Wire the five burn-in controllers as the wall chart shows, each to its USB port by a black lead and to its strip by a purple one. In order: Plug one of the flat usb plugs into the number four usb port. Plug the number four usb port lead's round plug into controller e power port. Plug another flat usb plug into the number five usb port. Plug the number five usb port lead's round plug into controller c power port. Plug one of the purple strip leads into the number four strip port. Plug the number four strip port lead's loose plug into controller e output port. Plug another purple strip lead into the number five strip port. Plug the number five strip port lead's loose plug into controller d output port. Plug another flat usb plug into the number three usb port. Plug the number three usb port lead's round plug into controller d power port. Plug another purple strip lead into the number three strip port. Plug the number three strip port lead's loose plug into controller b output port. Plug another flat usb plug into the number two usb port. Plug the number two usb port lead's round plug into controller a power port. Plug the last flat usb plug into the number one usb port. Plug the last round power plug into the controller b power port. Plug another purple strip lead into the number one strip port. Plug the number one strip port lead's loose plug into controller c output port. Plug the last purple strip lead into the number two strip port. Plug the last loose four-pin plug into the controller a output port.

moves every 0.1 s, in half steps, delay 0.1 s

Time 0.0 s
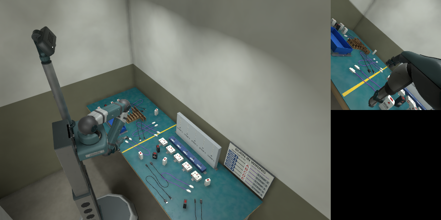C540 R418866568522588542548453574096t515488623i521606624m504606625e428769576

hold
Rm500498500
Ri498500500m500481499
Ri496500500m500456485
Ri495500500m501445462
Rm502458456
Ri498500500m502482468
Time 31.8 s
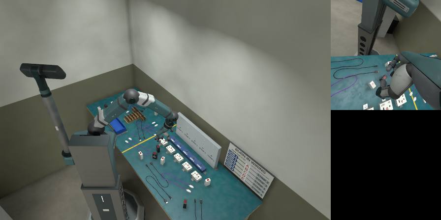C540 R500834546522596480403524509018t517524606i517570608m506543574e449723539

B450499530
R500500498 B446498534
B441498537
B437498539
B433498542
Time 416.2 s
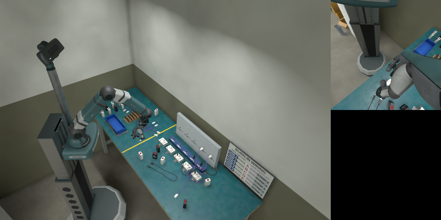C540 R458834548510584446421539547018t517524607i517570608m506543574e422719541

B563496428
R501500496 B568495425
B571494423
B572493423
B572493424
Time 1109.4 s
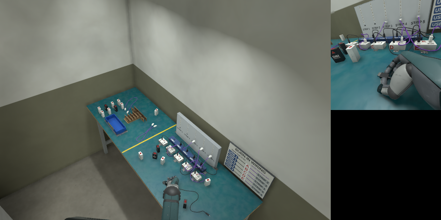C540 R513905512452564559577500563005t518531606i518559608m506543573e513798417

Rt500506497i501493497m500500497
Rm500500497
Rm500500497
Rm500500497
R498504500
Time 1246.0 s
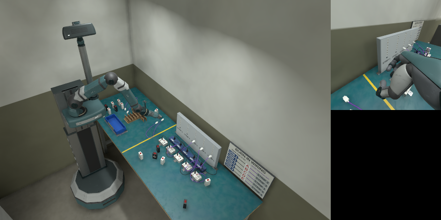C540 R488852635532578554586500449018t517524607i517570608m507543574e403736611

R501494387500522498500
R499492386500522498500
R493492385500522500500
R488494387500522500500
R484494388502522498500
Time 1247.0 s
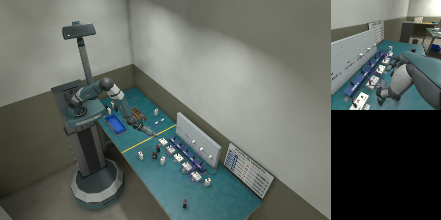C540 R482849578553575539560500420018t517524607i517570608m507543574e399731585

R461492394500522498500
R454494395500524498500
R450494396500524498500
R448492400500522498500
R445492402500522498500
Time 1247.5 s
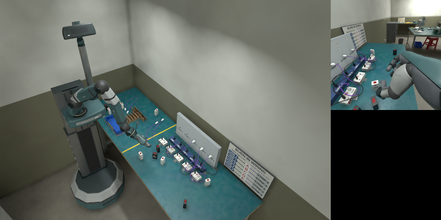C540 R471847551561574528542500409018t517524607i517570608m507543574e393728573

R441492405500524498500
R436494406500524498500
R432494410500524498500
R428492411500524498500
R425492415500524498500
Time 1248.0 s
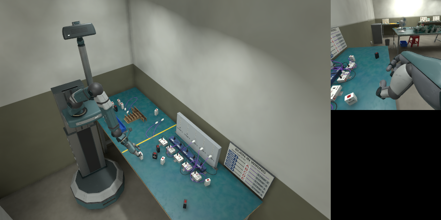C540 R455845527567572516523500403018t517524607i517570608m507543574e384726562

R422492418500524498500
R420492422498524498500
R415492425498524498500
R411492426500524498500
R408494432500524498500
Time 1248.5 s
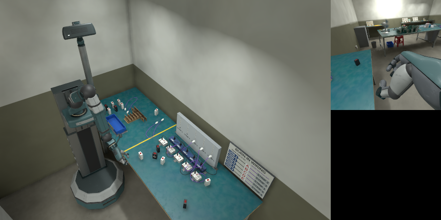C540 R434842506571571501501500400018t517524607i517570608m507543574e374724554

R407494436500524498500
R405492440498524498500
R402492443498526498500
R399492449498526498500
R396492452500526498500
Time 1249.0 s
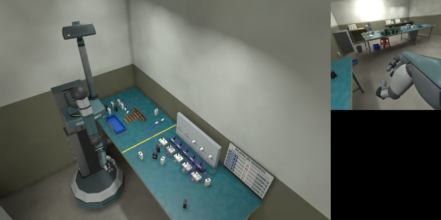C540 R410840490571569485479500402018t517524607i517570608m507543574e362722547

R395492458500526498500
R393492462498526498500
R392492466498526498500
R391492472498526498500
R390492478498526498500
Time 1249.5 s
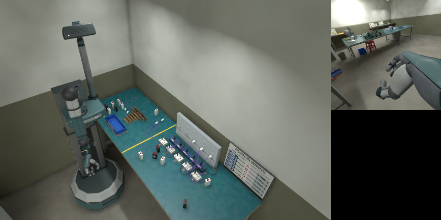C540 R383838480567567469457500409018t517524607i517570608m507543574e349719544

R388492481498526498500
R387492485498526498500
R388492492498526498500
R395492497498524500500
R407494501498522500500
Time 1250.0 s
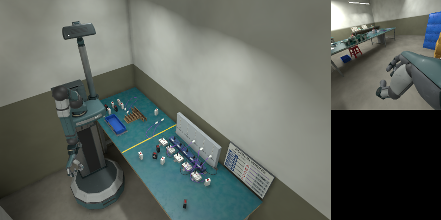C540 R355836476560565453438500422018t517524607i517570608m507543574e336717543

R427496502498518500500
R451496502500512500500
R471498501500506500500
hold
hold
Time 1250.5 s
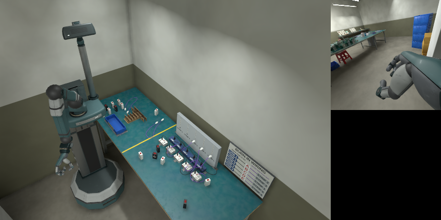C540 R341835477554564446429500429018t517524607i517570608m507543574e331717543

hold
hold
B499500505
B498500512
B497500521
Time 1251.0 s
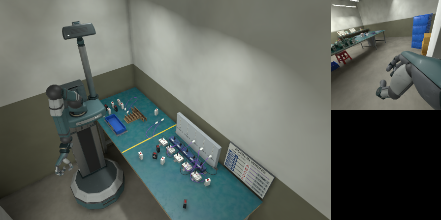C540 R342835477555564446430500428018t517524607i517570608m507543574e332717544

B495500529
R502500500 B494500538
B493500545
B492500552
B490499559
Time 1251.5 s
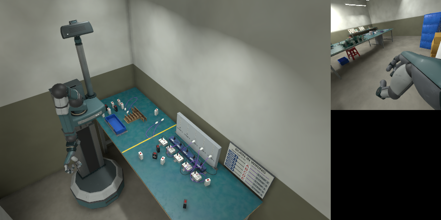C540 R360835484562564455441500419018t517524607i517570608m507543574e340717548

R500500502 B489499565
B488499570
B488499574
B488499578
B487499581
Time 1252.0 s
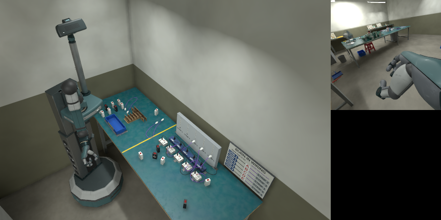C540 R385835500571564470461500408018t517524607i517570608m507543574e349717557

R502498500 B486499583
B486499585
B486499586
B486499586
B486499585
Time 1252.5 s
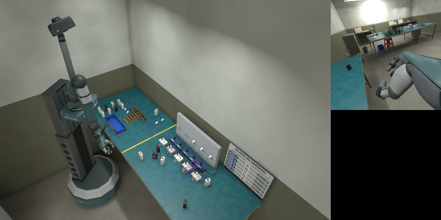C540 R411835530576564493491500400018t517524607i517570608m507543574e360717573

B487499583
B487499580
B487499577
B488499572
R498500500 B489499567
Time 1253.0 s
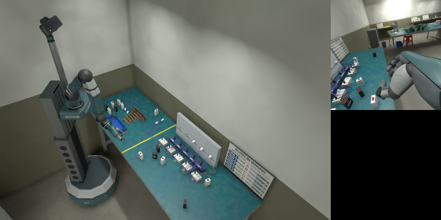C540 R428835568575564518523500403018t517524607i517570608m507543574e366717594

B490499562
B491499556
B492499549
B493499541
B495499533
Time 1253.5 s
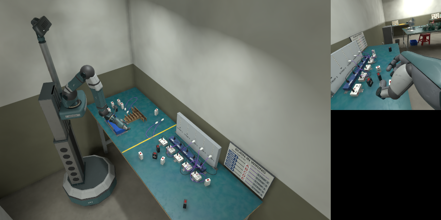C540 R431835593570564532542500409018t517524607i517570608m507543574e366717607

R500500498 B496500525
B497500517
R500500498 B498500510
B502500508
B508500516
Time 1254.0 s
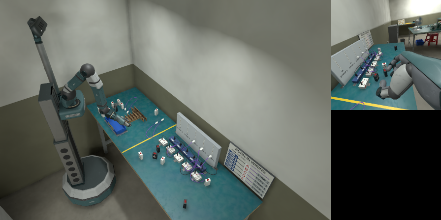C540 R432834600568564536547500412018t517524607i517570608m507543574e365717610

B515500531
R504502503 B522500547
B527501560
R502500502 B531502570
R500500502 B534502575
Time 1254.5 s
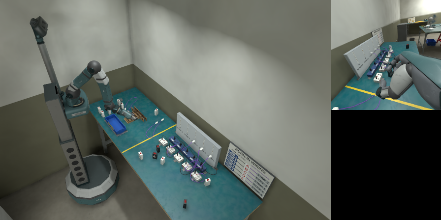C540 R444835628561564547561500421018t517524607i517570608m507543574e377717627

B535502575
B534502573
B531502568
B526502557
B520501544
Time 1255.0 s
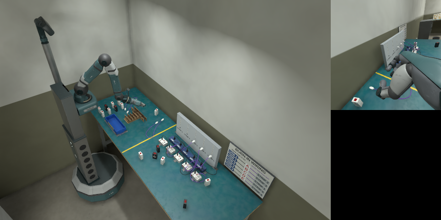C540 R454835671547564560579500438018t517524607i517570608m507543574e389717653

B513501528
B506500512
R499498496
hold
hold
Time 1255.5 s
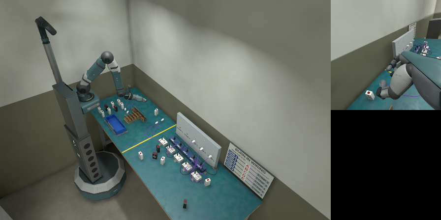C540 R454835680544564562582500442018t517524607i517570608m507543574e390717659

hold
hold
hold
R506508499500500500500
R516518501
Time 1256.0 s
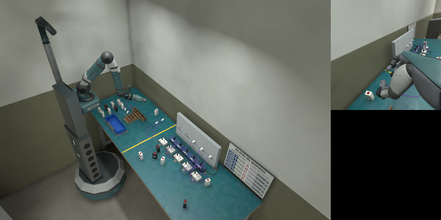C540 R455835680545564562582500442018t517524607i517570608m507543574e391717659

R530532501
R544546501500502500500
R557560501
R565570501500502500500
R569574497500504500500
